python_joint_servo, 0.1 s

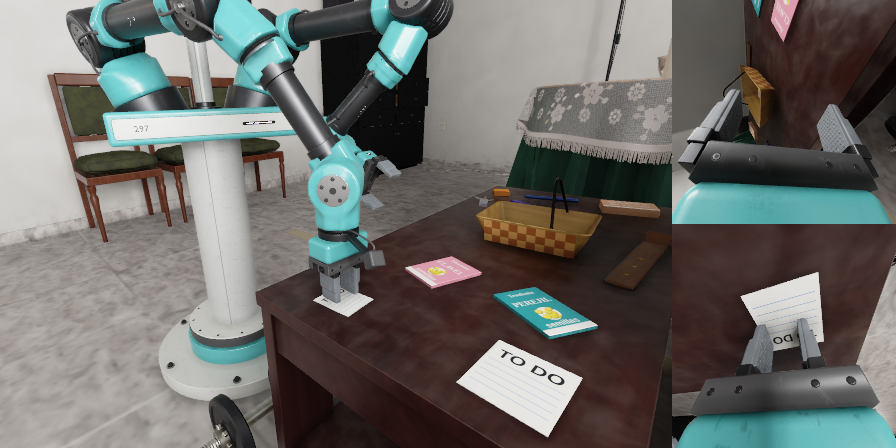R joints -26 96 67 -36 32 39, 633 151 512, 0 0 -100, 34 -94 0, 33. L joints 28 74 139 3 -101 72, 396 374 617, 80 33 -51, -47 -19 -86, 94. Camera 1142 -54 822, -88 35 -32, 38 92 -4
right.servo_j([-0.450, 1.668, 1.163, -0.624, 0.557, 0.680])
right.gripper.move(0.033)
left.servo_j([0.483, 1.293, 2.419, 0.056, -1.769, 1.249])
left.gripper.move(0.094)

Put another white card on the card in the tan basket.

right.servo_j([-0.451, 1.666, 1.165, -0.616, 0.560, 0.677])
